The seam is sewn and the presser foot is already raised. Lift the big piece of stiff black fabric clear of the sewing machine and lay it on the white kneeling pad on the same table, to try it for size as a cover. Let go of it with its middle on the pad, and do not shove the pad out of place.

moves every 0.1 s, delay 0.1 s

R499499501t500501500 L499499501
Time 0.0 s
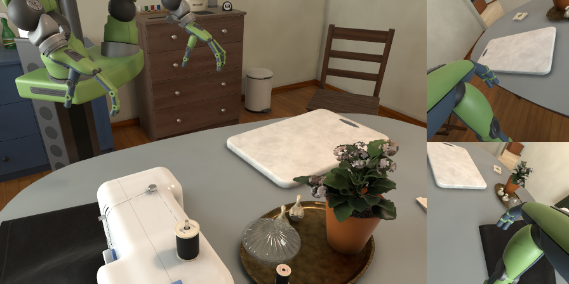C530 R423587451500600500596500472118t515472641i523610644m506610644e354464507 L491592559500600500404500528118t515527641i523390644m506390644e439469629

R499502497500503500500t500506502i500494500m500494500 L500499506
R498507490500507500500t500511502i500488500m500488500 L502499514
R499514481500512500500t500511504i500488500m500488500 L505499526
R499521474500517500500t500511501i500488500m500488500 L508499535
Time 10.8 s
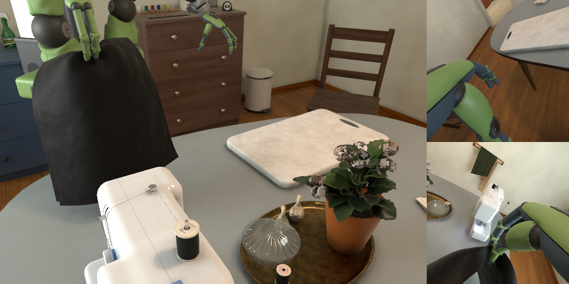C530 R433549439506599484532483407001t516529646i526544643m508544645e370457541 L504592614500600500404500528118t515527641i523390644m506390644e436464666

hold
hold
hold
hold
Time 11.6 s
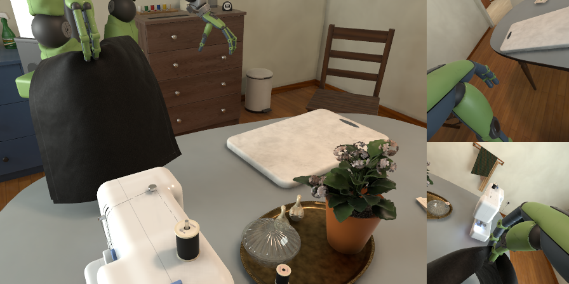C530 R433549439506599484532483407001t516529646i526544643m508544645e370457541 L504592614500600500404500528118t515527641i523390644m506390644e436464666

hold
hold
hold
hold
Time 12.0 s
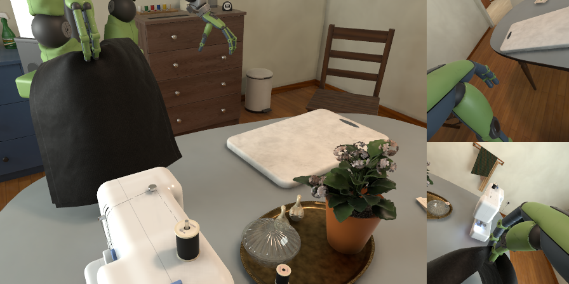C530 R433549439506599484533483407001t516529646i526544643m508544645e370457541 L504592614500600500404500528118t515527641i523390644m506390644e436464666

hold
hold
hold
hold
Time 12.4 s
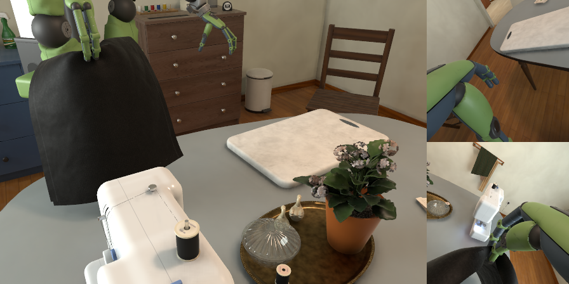C530 R433549439506599484532483407001t516529646i526544643m508544645e370457541 L504592614500600500404500528118t515527641i523390644m506390644e436464666

hold
hold
hold
hold
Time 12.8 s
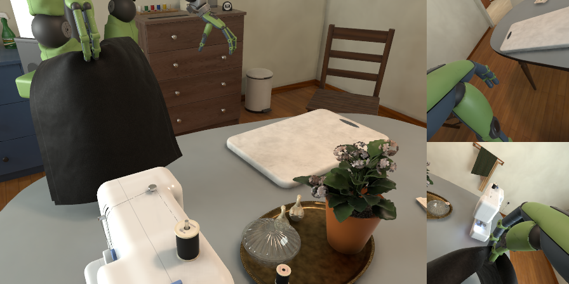C530 R433549439506599484532483407001t516529646i526544643m508544645e370457541 L504592614500600500404500528118t515527641i523390644m506390644e436464666

hold
hold
hold
hold
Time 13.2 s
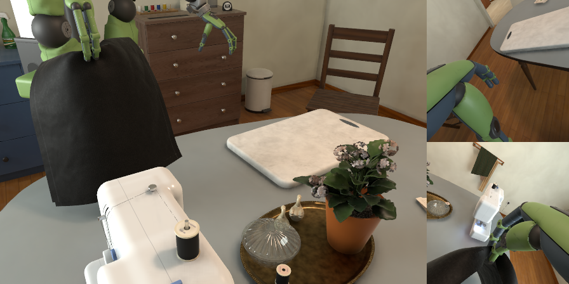C530 R433549439506599484532483407001t516529646i526544643m508544645e370457541 L504592614500600500404500528118t515527641i523390644m506390644e436464666

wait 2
R506499504499499499500
R515499509498499499500
R531498517496498498500
R544498524494497498500
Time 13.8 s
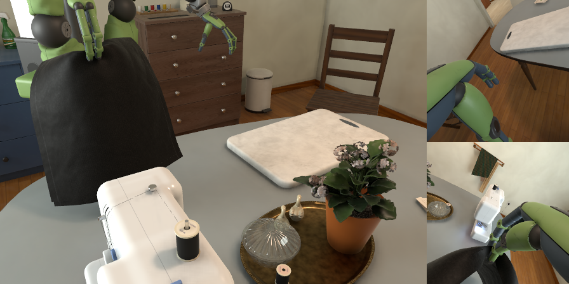C530 R435549440506598483533482407001t516529646i526544643m508544645e372457542 L504592614500600500404500528118t515527641i523390644m506390644e436464666

R554498529493496497500
R558499530492495497500
R559500530492495496500
R560500530493495496500e552521543
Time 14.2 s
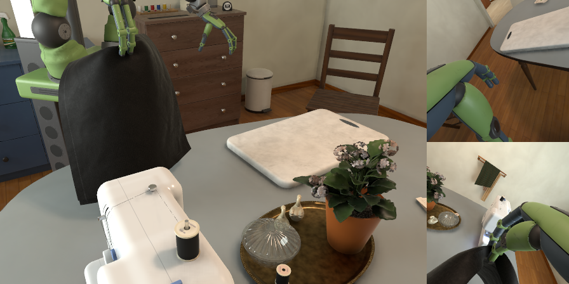C530 R456549449510596474537472411001t516529646i526544643m508544645e391460557 L504592614500600500404500528118t515527641i523390644m506390644e436464666

R560500530493495496500e549524541
R560499529493496496500e544525537
R559499528493496496500
R560499528493496496500
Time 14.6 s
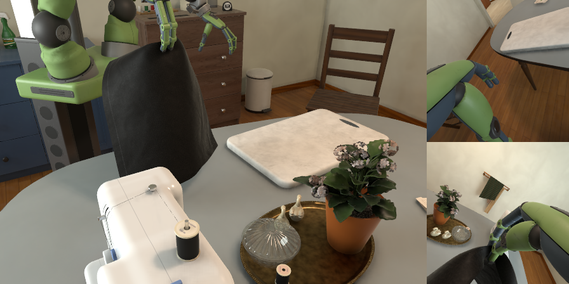C530 R475549458515593467540464416001t516529646i526544643m508544645e404467567 L504592614500600500404500528118t515527641i523390644m506390644e436464666

R560499527493496496500
R560500526493496496500
R560499525493496495500
R560499524493496495500
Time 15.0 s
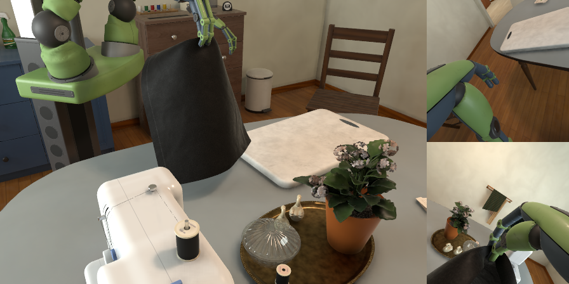C530 R498549467521589460542455421000t516529646i526544643m508544645e417477578 L504592614500600500404500528118t515527641i523390644m506390644e436464666

R560499524493496495500
R560500523493497496500
R560500521493497496500
R560499519493497495500
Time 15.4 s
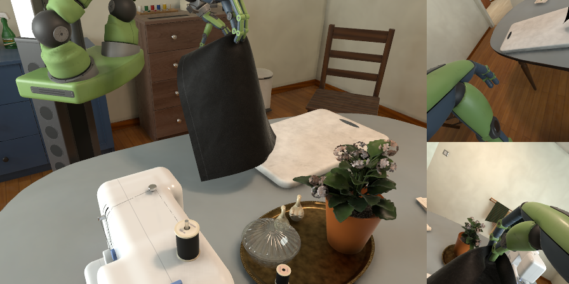C530 R520549475527584454543446427000t516529646i526544643m508544645e428489584 L504592614500600500404500528118t515527641i523390644m506390644e436464666

R560499517493497495500
R559500515493498495500
R560500513494498496500
R559500510494499496500
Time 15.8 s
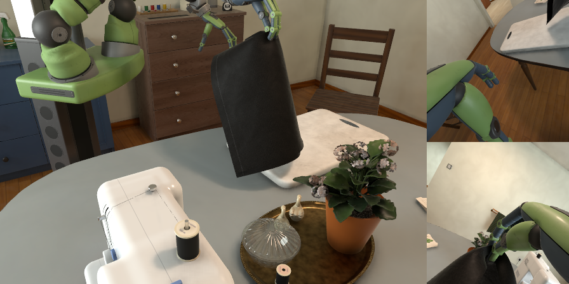C530 R543549482533579448542438433000t515529646i526544643m508544645e439501585 L504592614500600500404500528118t515527641i523390644m506390644e436463666

R559500507494499496500
R558502506494500495500
R557503506494499495500
R555505507494499495500
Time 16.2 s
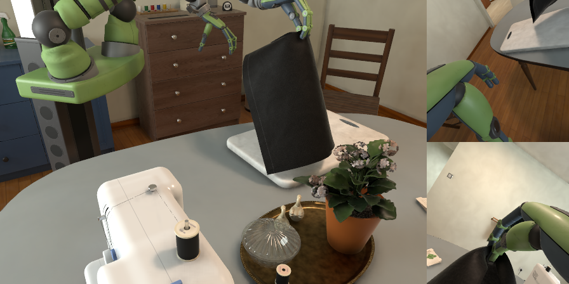C530 R565549484536573442540432438000t515529646i526544643m508544645e449511576 L504592614500600500404500528118t515527641i523390644m506390644e436463666

R552509508495499496500
R547515510495500496500
R530526512
R511535516499499499500
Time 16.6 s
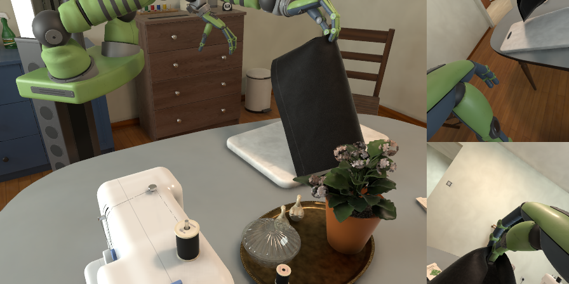C530 R584552487539568438536426443000t515529646i526544643m508544645e460525563 L504592614500600500404500528118t515527641i523390644m506390644e436463666

R494538521502499500500
R486537524504499502500e495506529
R482536527506499503500e493497528
R480535528507500505500e491491523
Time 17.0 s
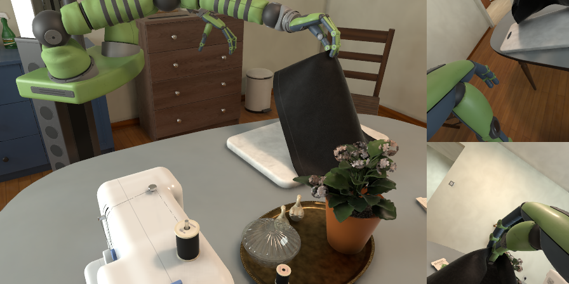C530 R586565494540568438537427443000t515529646i526544643m508544645e461533566 L504592614500600500404500528118t515527641i523390644m506390644e436463666

R478535531509500505500e490487521
R477536532509500506500e490489520
R478537532510500506500e491491517
R478538532510500507500e492492514
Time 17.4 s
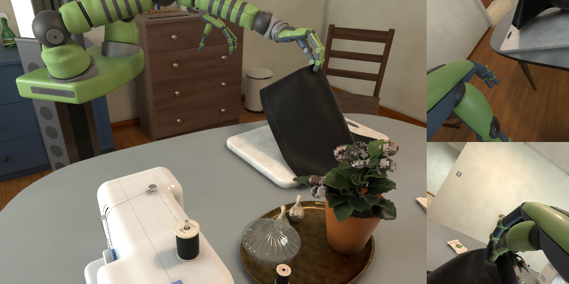C530 R579579505536576445541435436000t515529646i526544643m508544645e457529575 L504592614500600500404500528118t515527641i523390644m506390644e436464666

R478540531511500507500e494493511
R479541530511500508500e496492504
R480541527511500508500e499491497
R482541525511500507500
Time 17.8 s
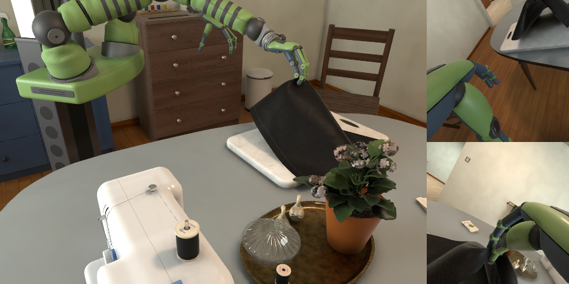C530 R571594517529585456546447429000t515529646i526544643m508545645e454526580 L504592615500600500404500528118t515527641i523390644m506390644e436464666

R483542522511501507500
R486542521511500507500
R487541517510500507500
R489539514510500506500
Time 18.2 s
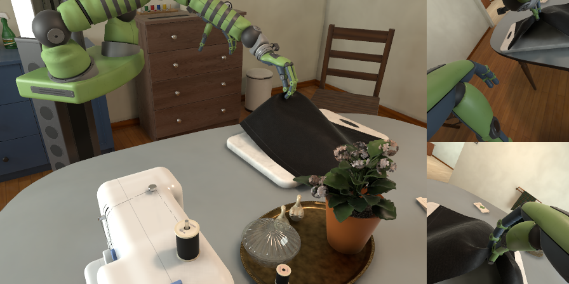C530 R565610526521592467550461422000t515529646i526544643m508545645e455525579 L504592615500600500404500528118t515527641i523390644m506390644e436463666

R490537512509500505500
R492534511508500505500
R493532509507500504500
R494528507506500504500
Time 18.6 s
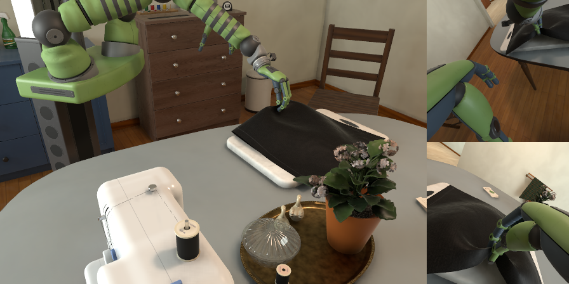C530 R561624532514596477552473419000t515529646i526544643m508545645e457527575 L504592615500600500404500528118t515527641i523390644m506390644e436463666

R495521505505500503500
R496513504504500502500
R498506501
hold
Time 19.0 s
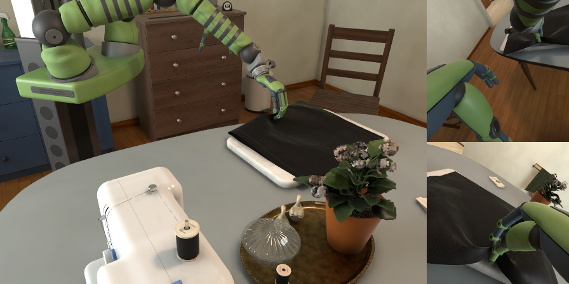C530 R560633534510598484553481417000t515529646i526544643m508545645e459530571 L504592614500600500404500528118t515527641i523390644m506390644e436463666

hold
hold
hold
hold
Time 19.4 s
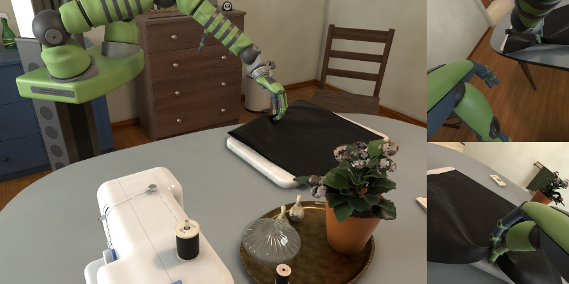C530 R560633534510598484553481417000t515529646i526544643m508545645e459531571 L504592614500600500404500528118t515527641i523390644m506390644e436463666

hold
R499499499
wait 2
R499498499t502530496i493486492m498489493
R498497499t500509501i497501498m499505498
Rt500484501i500523501m499521500
R499496500t501473499i501528500m499526500
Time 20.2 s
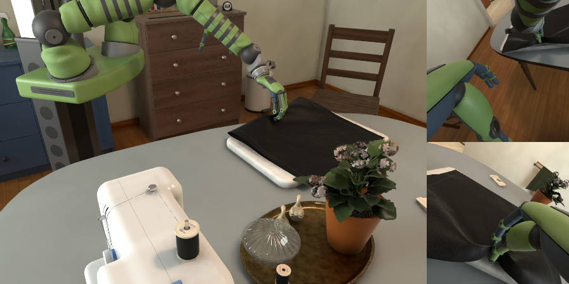C530 R560633534510598484553481417003t514531647i523548643m507549645e459530571 L504592615500600500404500528118t515527641i523390644m506390644e436463666

R499493500t500470497i499524500m499526499
R499487500t500485498i499514500
R497478502t500496499
R496470504t500501500m500501500
